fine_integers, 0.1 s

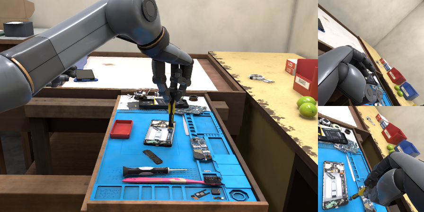R 744 -168 133, 9 0 -100, 93 35 8, 4, tips 16 35 123, 24 55 125, 6 56 124, -14 43 56. L 540 25 150, 89 -45 -6, -46 -89 -5, 42, tips 17 -17 124, 26 -76 124, 6 -75 124, -13 -41 66. Camera 451 -746 353, 39 85 -36, 91 -40 3
74395,-16808,13331,17455,25246,713,376,1644,3508,12287,2421,5511,12453,560,5558,12416,-1355,4259,5596,53994,2547,14954,20319,-5459,19314,4190,1696,-1749,12355,2622,-7632,12447,560,-7546,12402,-1314,-4055,6636

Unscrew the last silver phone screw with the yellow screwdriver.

74524,-16674,13321,23046,20130,455,0,1755,4577,11976,2424,4983,12246,560,5028,12168,-1344,4264,5589,53986,2561,14946,20323,-5449,19319,4194,1713,-1730,12341,2658,-7610,12445,560,-7551,12398,-1333,-4053,6647
